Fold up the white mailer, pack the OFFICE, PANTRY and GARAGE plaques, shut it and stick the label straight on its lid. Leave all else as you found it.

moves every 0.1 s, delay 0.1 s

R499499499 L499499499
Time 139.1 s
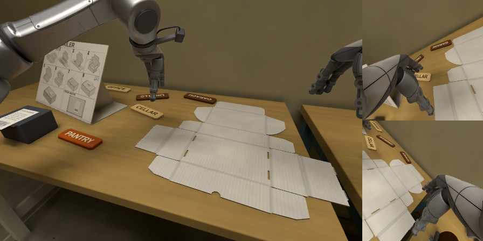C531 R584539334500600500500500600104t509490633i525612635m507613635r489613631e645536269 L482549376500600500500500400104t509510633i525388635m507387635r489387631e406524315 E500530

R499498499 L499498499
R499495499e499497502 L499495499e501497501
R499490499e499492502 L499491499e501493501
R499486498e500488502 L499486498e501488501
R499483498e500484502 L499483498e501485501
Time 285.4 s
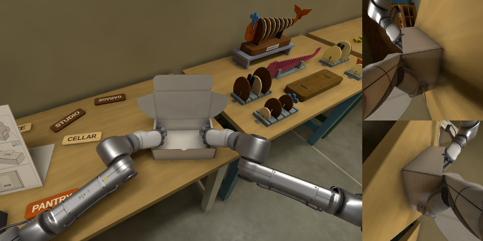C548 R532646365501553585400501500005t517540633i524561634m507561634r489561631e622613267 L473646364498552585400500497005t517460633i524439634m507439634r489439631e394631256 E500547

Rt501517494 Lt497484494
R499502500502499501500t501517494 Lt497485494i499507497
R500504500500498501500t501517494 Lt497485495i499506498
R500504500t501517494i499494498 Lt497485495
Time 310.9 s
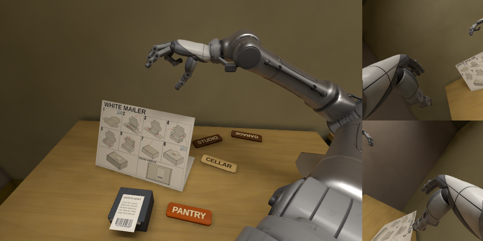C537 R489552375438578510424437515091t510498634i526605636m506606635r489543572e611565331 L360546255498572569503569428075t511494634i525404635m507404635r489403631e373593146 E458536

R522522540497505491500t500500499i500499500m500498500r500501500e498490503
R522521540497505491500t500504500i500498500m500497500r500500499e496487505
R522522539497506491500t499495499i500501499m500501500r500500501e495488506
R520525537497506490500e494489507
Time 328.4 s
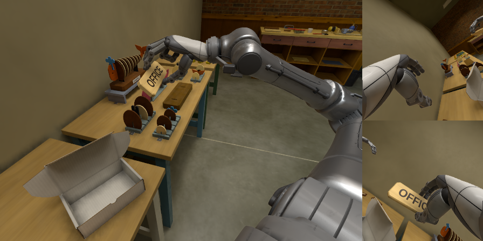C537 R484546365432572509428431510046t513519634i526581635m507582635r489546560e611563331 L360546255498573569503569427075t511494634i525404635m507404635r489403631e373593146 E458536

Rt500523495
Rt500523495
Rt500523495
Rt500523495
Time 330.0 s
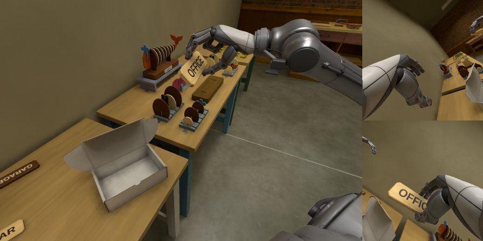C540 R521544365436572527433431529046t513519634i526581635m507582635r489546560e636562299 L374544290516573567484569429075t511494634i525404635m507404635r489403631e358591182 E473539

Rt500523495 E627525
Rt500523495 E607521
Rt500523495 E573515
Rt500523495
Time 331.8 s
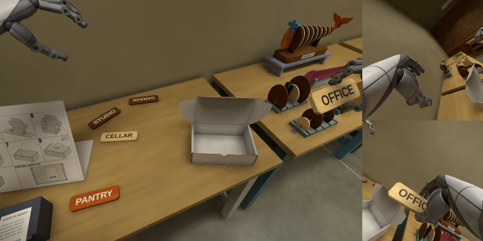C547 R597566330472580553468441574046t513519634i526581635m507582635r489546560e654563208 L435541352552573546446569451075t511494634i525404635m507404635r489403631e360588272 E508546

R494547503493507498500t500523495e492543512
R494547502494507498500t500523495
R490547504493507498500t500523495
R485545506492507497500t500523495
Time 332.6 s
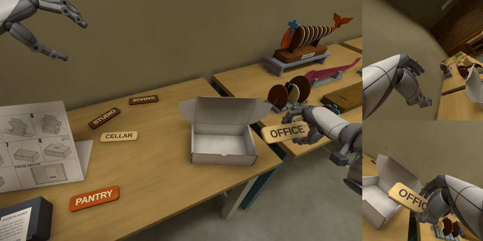C547 R585606336487592538484461590046t513519634i526581635m507582635r489546560e643599223 L435541352551573546446569451075t511494634i525404635m507404635r489403631e360588272 E508546

R459522517493507498500t500523495
R458520517493507498500t500523495m499489496
R458520517493507498500t500523495
R458520517493506498500t500523495
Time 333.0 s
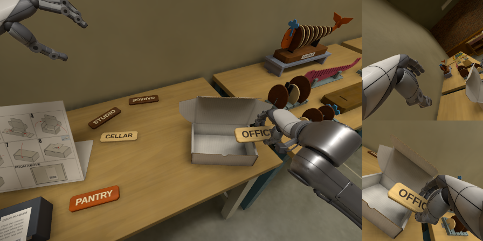C547 R568616343494596529492471595046t513519634i526581635m507582635r489546560e630613244 L435541352551573546446569451075t511494634i525404635m507404635r489403631e360588272 E508546

R458520518493506498500t500523495
R459520518493507498500t500523495
R464517515494506499500t500523495m500489497
R472513511496504499500t500523495
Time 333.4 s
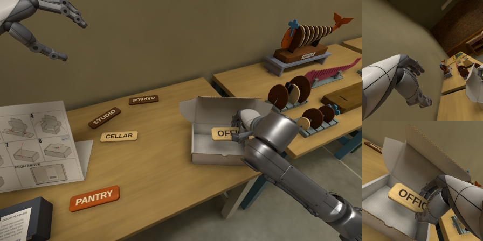C547 R550625351499598519502481598046t513519634i526581635m507582635r489546560e612620263 L435541352551573546446569451075t511494634i525404635m507404635r489403631e360588272 E508546

R484507506498502499500t500523495
R495502501t500523495
Rt500523495
Rt500523495
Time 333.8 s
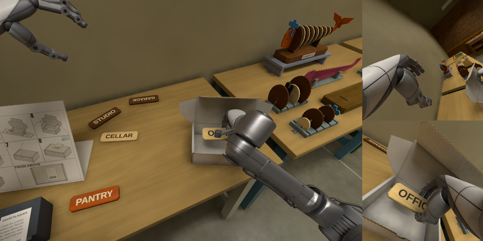C547 R544628353501599516504484599046t513519634i526581635m507582635r489546560e604622269 L435541352552573546446569451075t511494634i525404635m507404635r489403631e361588272 E508546

Rt500523495
Rt500523495
Rt500523495
R502499499t500523495
Rt500523495
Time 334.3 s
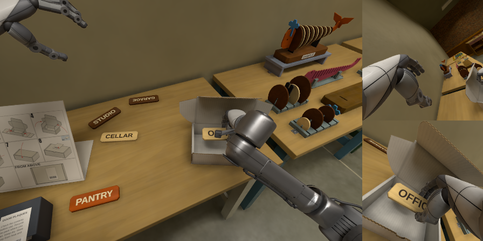C547 R544628353501599516504484599046t513519634i526581635m507582635r489546560e604622269 L435541352552572546446569451075t511494634i525404635m507404635r489403631e360588272 E508546

Rt500523495
Rt500523495
Rt500523495
R501501499t500523495
R501507500498501501500t500523495
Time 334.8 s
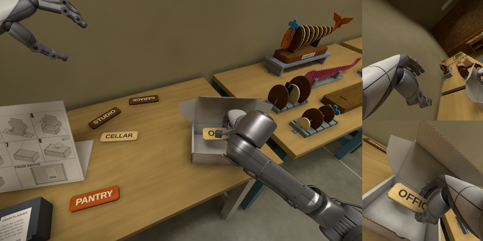C547 R545628353501599516504484599046t513519634i526581635m507582635r489546560e604622269 L435541352552572546446569451075t511494634i525404635m507404635r489403631e360588272 E508546

R501515501497501501500t500523495
R501525501496500500500t500523495
R501533501495500500500t500523495
R501535501494500500500t500523495e499504495
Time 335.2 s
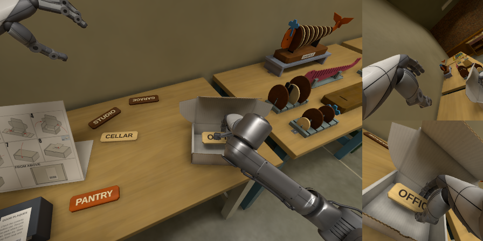C547 R545637354501599511505489599046t513519634i526581635m507582635r489546560e603624268 L435541352552572546446569451075t511494634i525404635m507404635r489403631e360588272 E508546

R501533501495500500500t500523495
R501527501496500501500t500523495
R501520501497500501500t500523495
R501512500t500523495
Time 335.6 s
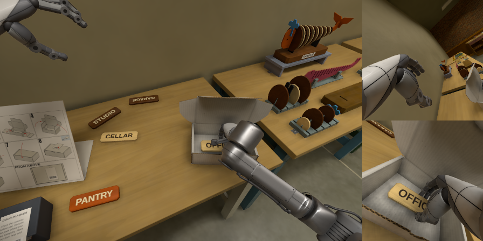C547 R545650355500600503505497600046t513519634i526581635m507582635r489546560e602625265 L435541352552573546446569451075t511494634i525404635m507404635r489403631e360588272 E508546

R501508499t500523495
Rt500523495
Rt500523496
Rt500523496
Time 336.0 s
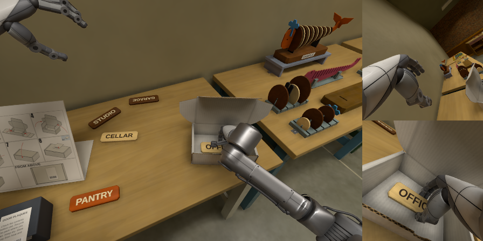C547 R545653355500600502505498600046t513519634i526581635m507582635r489546560e601626265 L435541352552572546446569451075t511494634i525404635m507404635r489403631e360588272 E508546

Rt500523496
Rt500516497i499492498m499493498
Rt500505500i500498500m500498500
Rt500499500i500501500m500501500
hold
Rt500499500i500501500
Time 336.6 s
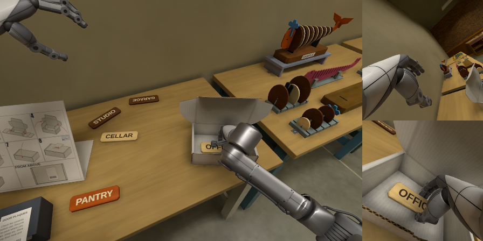C547 R545653355500600502505498600049t513518634i526583636m507583635r489546560e601626265 L435541352552572546446569451075t511494634i525404635m507404635r489403631e360588272 E508546

Rt500499500m500501500
Rt499497500i500503500m500503500
Rt499493500i500507500m500507500r500499503
Rt498489500i500509500m500509500r500498506
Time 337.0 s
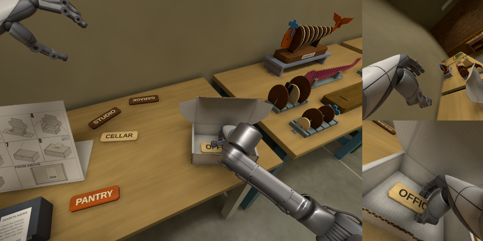C547 R545653355500600502505498600053t513516634i526585636m507586635r489546561e601626265 L435541352552572546446569451075t511494634i525404635m507404635r489403631e360588272 E508546

Rt498485499i499510500m500511500r500497507
Rt497481499i499510500m500514500r500499506
Rt497481498i500511500m499516500r500500504
Rt498486498i500507500m499514499r500500503
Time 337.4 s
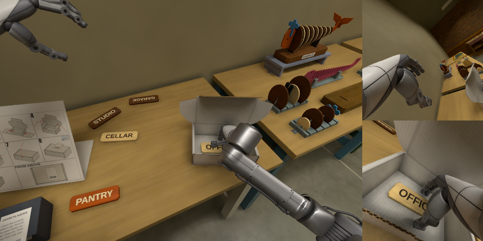C547 R545653355500600502505498600085t510498633i526599636m507600635r489543569e601626265 L435541352552572546446569451075t511494634i525404635m507404635r489403631e360588272 E508546

Rt500498500m499509499
Rt501506502m500502500
R500498498501500500500t501508502m501496501
R500495498502500500500m501494501
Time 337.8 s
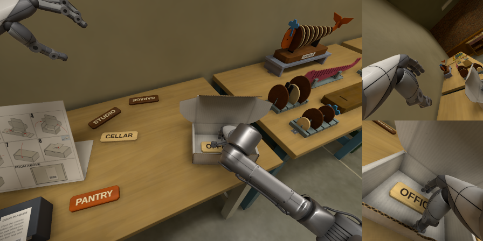C547 R545653355500600502505498600096t509494633i526604636m506610635r489543571e601626264 L435541352552572546446569451075t511494634i525404635m507404635r489403631e360588272 E508546

R501486497503500500500m500495500
R501475497505500500500
R501462496507500500500
R499453494508500499500e506492509
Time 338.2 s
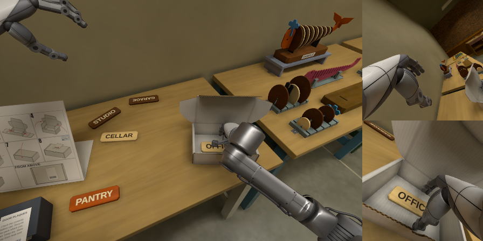C547 R545646354500600508505492600090t510498634i526604636m507604635r489543571e602626264 L435541352552572546446569451075t511494634i525404635m507404635r489403631e360588272 E508546

R495450490508499499500e503491512
R488454485507499499500e497494513
R477463479503498500500
R468473474500497500500
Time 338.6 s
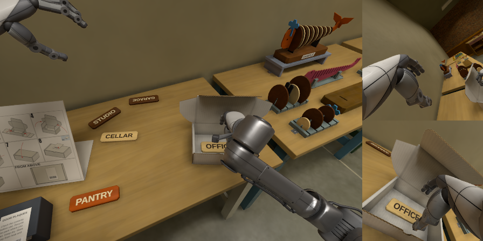C547 R541626350501598520504480598090t510498634i526604636m507604635r489543571e603623268 L435541352552572546446569451075t511494634i525404635m507404635r489403631e360588272 E508546

R460483473498496500500
R456492474497496499500
R453500478497496499500e465504515
R453506480497496500500e466504511
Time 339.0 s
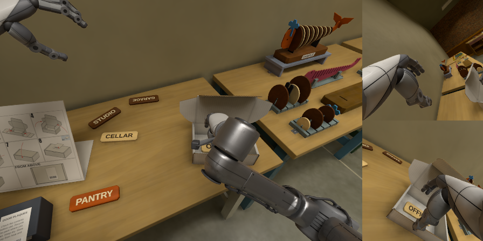C547 R524620339500598517498483598090t510498634i526604636m507604635r489543571e591625275 L435541352552573546446569451075t511494634i525404635m507404635r489403631e361588272 E508546

R453509481497496500500e465505508
R453509481498496500500e463505506
R453509481498496500500e463504504
R452509481498496500500e463503503
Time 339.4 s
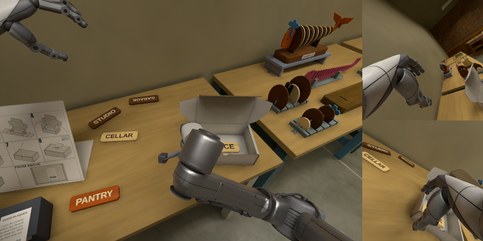C547 R503624332500599514493486599090t510498634i526604636m507604635r489543571e576627278 L435541352552573546446569451075t511494634i525404635m507404635r489403631e361588272 E508546

R452509481498496500500e463502502
R453509481497496501500e463501500
R453509481497496501500e463500499
R453508481498496500500e469493507
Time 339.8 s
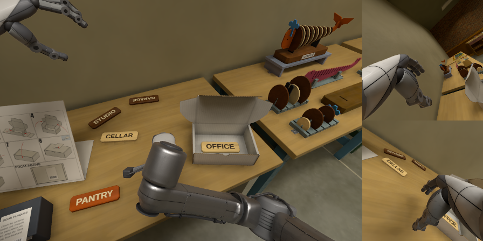C547 R482628324500599510487490599090t510498634i526604636m507604635r489543571e561628279 L435541352552573546446569451075t511494634i525404635m507404635r489403631e361588272 E508546

R453508481498496500500e475483519
R453509482498496501500e478475527
R454509482498496501500e476472528
R454508481498496501500e473469527
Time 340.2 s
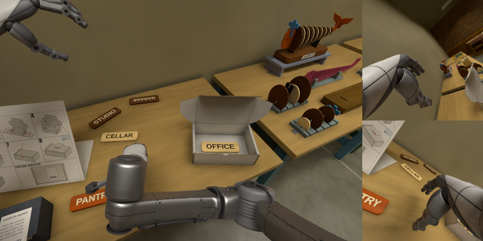C547 R462632316500600508482492598090t510498634i526604636m507604635r489543571e549622286 L436541352552573546446569451075t511494634i525404635m507404635r489403631e361588272 E508546

R453508481497496501500e469466524
R453508481497496501500e466464521
R453508482497496500500e463462517
R458507483498497501500e465464512
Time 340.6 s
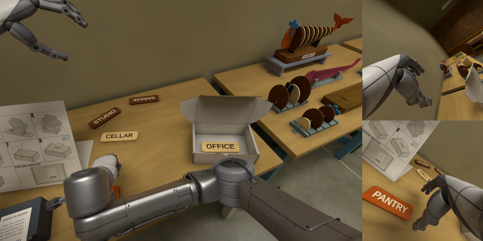C547 R441636308500600505476495597090t510498634i526604636m507604635r489543571e535608295 L436541352552573546446569451075t511494634i525404635m507404635r489403631e361588272 E508546

R476504489499498501500e479478506
R493500496499499501500
hold
hold
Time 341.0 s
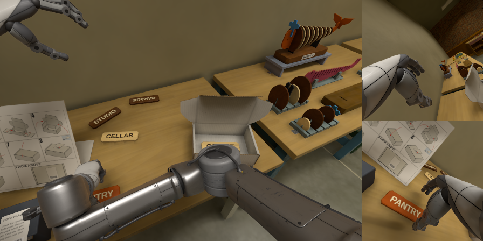C547 R432638305500600503474497597090t510498634i526604636m507604635r489543571e526598299 L436541352552572546446569451075t511494634i525404635m507404635r489403631e361588272 E508546

hold
hold
R499514497500498500500i500499500m500498500e500492505
R498528496499497500500t501504500i500496500m500494500e499485510
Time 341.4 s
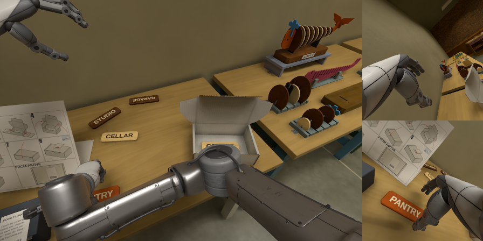C547 R432639305499600503474497596090t510498634i526604636m507604635r489543571e526598299 L436541352552572546446569451075t511494634i525404635m507404635r489403631e361588272 E508546

R499533498t501507500i500492500m500491500e498487508
R500531498500498500500t502510500i500490500m500490500e498498501
R500521498t502510500i500490500m500490500e500504497
R500510498t502510500i500490500m500490500e500504497
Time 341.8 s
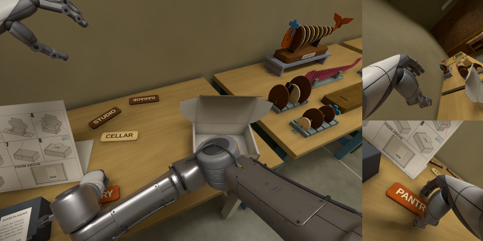C547 R431652304500600502470498595070t511507634i526594636m507593635r489543571e525594301 L436541352552573546446569451075t511494634i525404635m507404635r489403631e361588272 E508546

R501504499t502510500i500490500m500489500e500501499
Rt502510500i500489500m500489500
Rt502511500i500489500m500489500
Rt502511500i500494500m500495500
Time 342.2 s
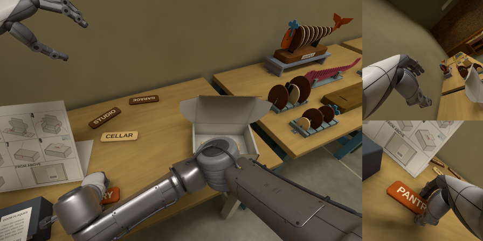C547 R431654304500600502470498595052t512512634i526580636m506579635r489543571e525595301 L436541352552572546446569452075t511494634i525404635m507404635r489403631e361588272 E508546

Rt500501500i500498500m501500500
Rt501511499i499496499m500497499r500500499
Rt501520498i499492498m500493498r500500497
R501502499t502527496i499489497m499490496
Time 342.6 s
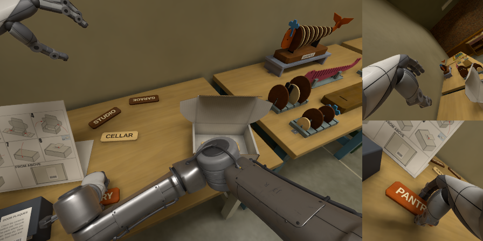C547 R431654304500600501470499595049t512512634i525577636m507576635r489543570e525595301 L436541352552572546446569451075t511494634i525404635m507404635r489403631e361588272 E508546

Rt502526496r500500497
Rt502527496i499488498m500490497r500500497
Rt502527496i499489498r500500497
Rt502527496r500500497
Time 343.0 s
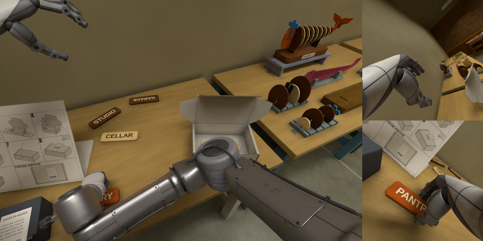C547 R431654304500600501470499595047t512512634i526576635m507575635r489543566e525595301 L436541352552572546446569451075t511494634i525404635m507404635r489403631e361588272 E508546

Rt502527496r500501497
Rt502527496r500501497
R501499500t502527496
R501494500t502527496r500501498
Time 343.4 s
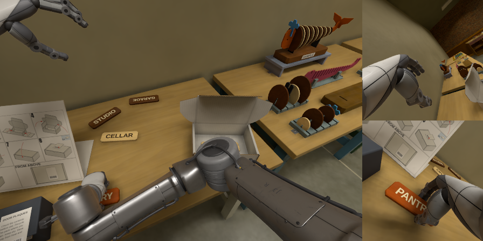C547 R431654304500600501470499595047t512512634i526576636m507575635r489544562e525595301 L436541352552572546446569451075t511494634i525404635m507404635r489403631e361588272 E508546

R503481500t502527496
R506467500t502527495r500502499e502479513
R511456502t502527496i498488497e503458523
R514455503t502526496e504446526
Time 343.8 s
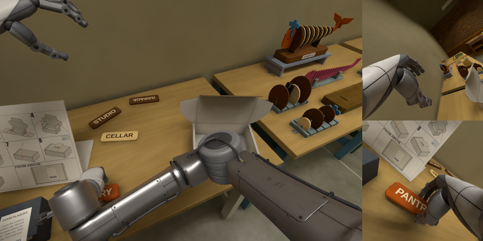C547 R433644304500600502470498595046t512513634i526576636m507576635r489546561e526591303 L436541352552572546446569451075t511494634i525404635m507404635r489403631e361588272 E508546

R511470502t502526496e503461517
R505488500t502526496e501483507
Rt502526496
R500498499t502526496
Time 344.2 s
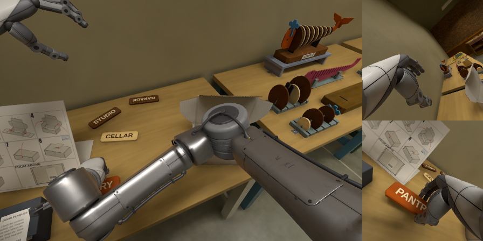C547 R436635305500600502470498595046t512513634i525576636m507576635r489546561e528576310 L436541352552572546446569451075t511494634i525404635m507404635r489403631e361588272 E508546

Rt502526496
Rt502526496
Rt502526496e501509497
Rt502526496i499488497e504522493
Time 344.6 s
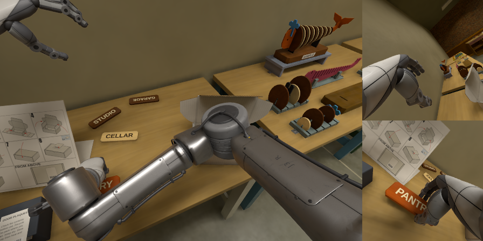C547 R436634305500600503470498595046t512513634i525576636m507576635r489546561e528576310 L436541352552572546446569451075t511494634i525404635m507404635r489403631e361588272 E508546

Rt502526496e504532488
Rt502526496e504535486
Rt502526496e502532485
Rt502526496
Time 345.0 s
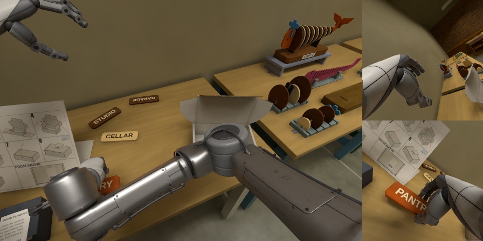C547 R436634305500600502470498595046t512513634i526576636m507576635r489546561e529588306 L436541352552572546446569451075t511494634i525404635m507404635r489403631e361588272 E508546

Rt502526496
Rt502526496
Rt502526496
Rt502526496
R502499499t502526496
R510497502500501501500t502526496e508495506
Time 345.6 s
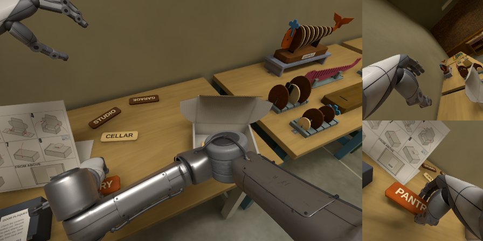C547 R436634305500600502470498595046t512513634i526576636m507576635r489546561e530592304 L436541352552572546446569451075t511494634i525404635m507404635r489403631e361588272 E508546

R521495506500502501500t502526496e517485514
R535493512501503500500t502526496e528471523
R545491516501503500500t502526496e535459527
R549490517501504500500t502526496e541467522
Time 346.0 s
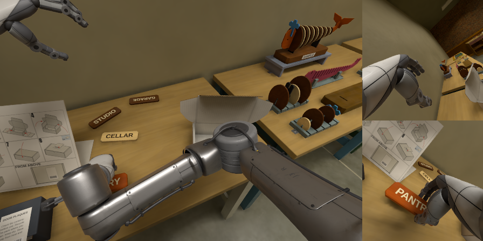C547 R444633309499600503473497596046t512513634i526576636m507576635r489546561e537586310 L436541352552572546446569451075t511494634i525404635m507404635r489403631e361588272 E508546

R551489518501504500500t502526496e545482513
R550490517501504500500t502526496e548490508
R551490517501504500500t502526496
R551490517501504499500t502526496
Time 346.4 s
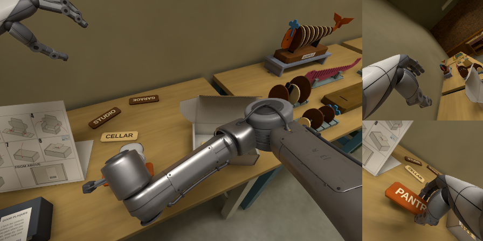C547 R465629316498600505478494597046t512513634i526576636m507576635r489546561e556576316 L436541352552572546446569451075t511494634i525404635m507404635r489403631e361588272 E508546

R550490518501504499500t502526496e548490499
R550490518502504500500t502526496e548489496
R550490518502504500500t502526496e549486494
R550490518501504500500t502526496e549485491
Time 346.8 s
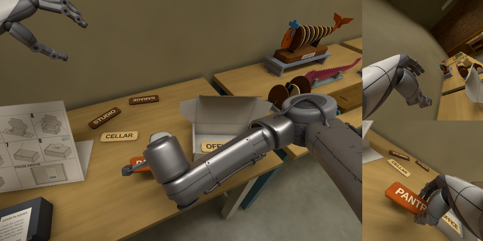C547 R486625324499600507484492598046t512513634i526576636m507576635r489546561e578573316 L435541352552572546446569451075t511494634i525404635m507404635r489403631e361588272 E508546

R550490518501504500500t502526496e549490486
R550490517502504500500t502526496e549497481
R550491517502504500500t502526496e548494479
R551491518502505499500t502526496e545488479
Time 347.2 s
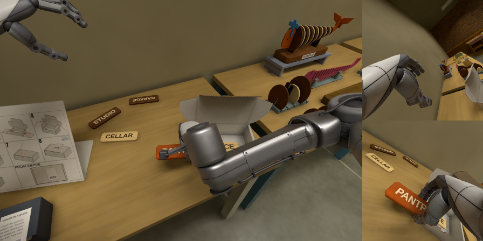C547 R507621332499600510489490599046t512513634i526576636m507576635r489546561e599569310 L435541352552572546446569451075t511494634i525404635m507404635r489403631e361588271 E508546

R550491518501505500500t502526496e543485477
R548495520501504500500t502526496e540487475
R548500522502504500500t502526496e535491474
R544510524502505500500t502526496e528497477
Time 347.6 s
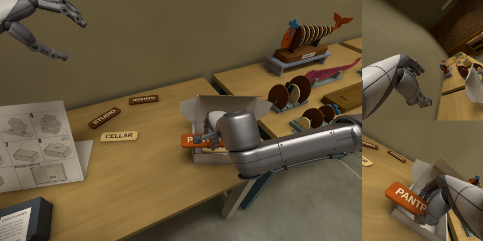C547 R528618341500599511496489599046t512513634i526576636m507576635r489546561e618563300 L435541352552572546446569451075t511494634i525404635m507404635r489403631e360588272 E508546

R538519525502504500500t502526496e520504481
R529521523502503500500t502526496e513508486
R520518517501503500500t502526496
R511510508501502500500t502526496
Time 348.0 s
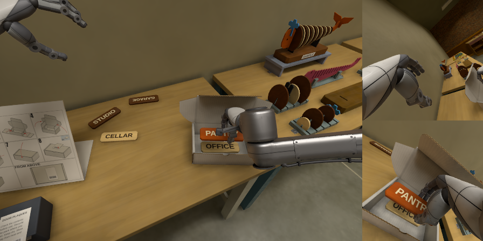C547 R544625352500599514501486599046t512513634i526576636m507576635r489546561e627563291 L435541352552572546446569451075t511494634i525404635m507404635r489403631e360588272 E508546

Rt502526496
Rt502526496
Rt502526496
R500499499t502526496
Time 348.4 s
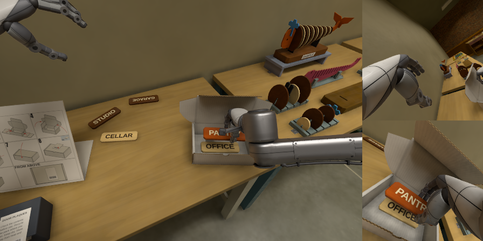C547 R547628354501599514503486599046t512513634i526576636m507576635r489546561e628565290 L435541352552572546446569451075t511494634i525404635m507404635r489403631e360588271 E508546

Rt502526496
R500503499t502526496
R501512499498500501500t502526496
R501525500495500501500t502526496
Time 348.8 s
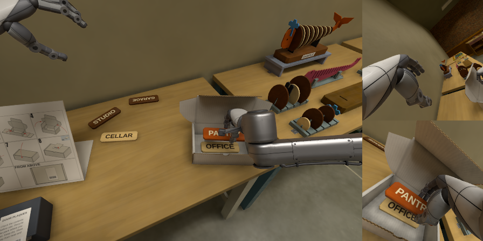C547 R546629354501599514503486599046t512513634i526576636m507576635r489546561e628565290 L435541352552572546446569451075t511494634i525404635m507404635r489403631e360588271 E508546

R501537502493500500500t502526496e492514504
R501539502493499500500t502526496e491515504
R501532502495500500500t502526496e493512503
R501522500497500500500t502526496e494510502
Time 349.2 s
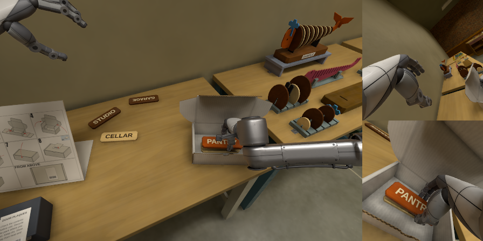C547 R547644355500600504502496600046t512513634i526576636m507576635r489546561e625571291 L435541352552573546446569451075t511494634i525404635m507404635r489403631e360588271 E508546

R501513499t502526496
R501506499500500501500t502526496
R500502499t502526496
Rt502526496
